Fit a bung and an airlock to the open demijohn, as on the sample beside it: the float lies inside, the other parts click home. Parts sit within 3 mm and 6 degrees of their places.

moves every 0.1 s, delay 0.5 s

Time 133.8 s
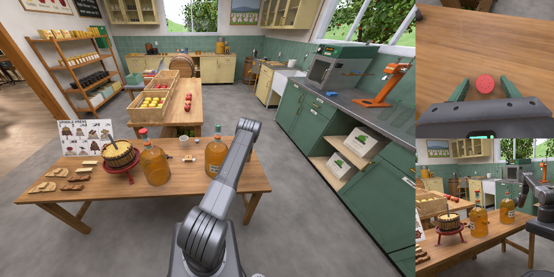C539 R555714464476578558592500539072e547595380

R499499500500500500490
R499493499500500500490
R499482498
R499468497
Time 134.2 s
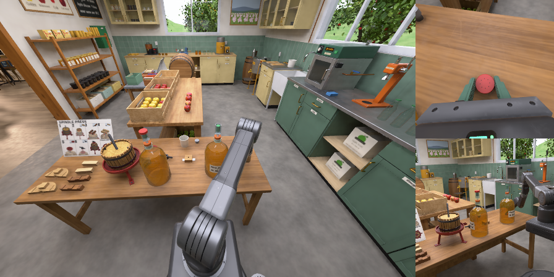C539 R555714464475578558592500539042e547595380

R497458494
R496450492500499500500
R495448491
R495447490
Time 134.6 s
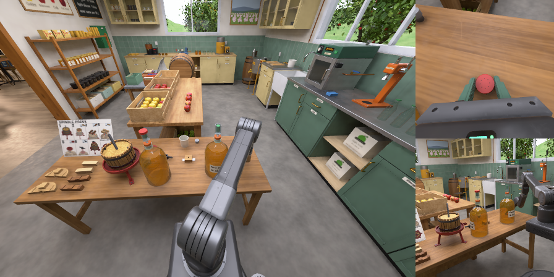C539 R555712464475578558592500539042e547595380

R494447489
R494447488
R493448488
R492448488
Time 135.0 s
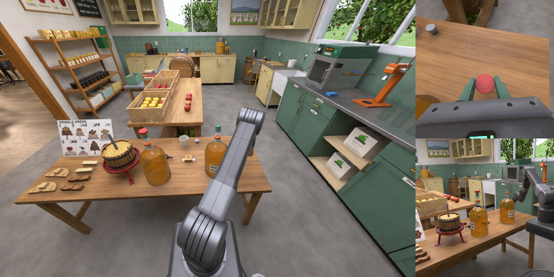C539 R554693461475578558592500540042e546580375

R491448487
R490449485
R489449485500500500500
R487450484500501500500
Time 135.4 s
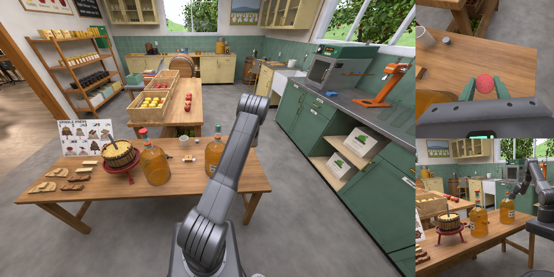C539 R552671457475578558592500540042e542562366

R486450483500502500500
R484451482500502500500
R483452481500502500500
R480455479499503500500
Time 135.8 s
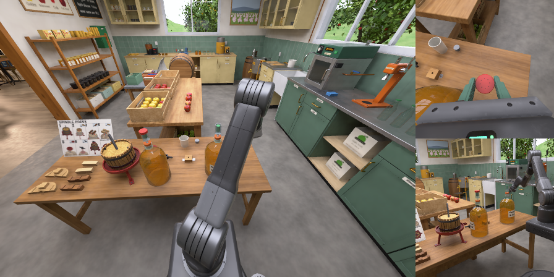C539 R548649451475578558592500540042e537547354

R477456478499504501500
R474460476500504500500
R471464474500505500500
R467473471500505500500
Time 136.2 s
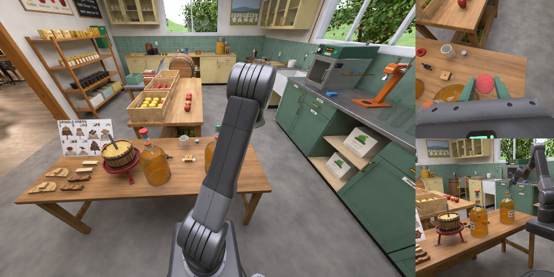C539 R542628444477578559593499537042e529534340

R464485469500505500500
R468497472500504500500
R477507479500503500500
R487509488
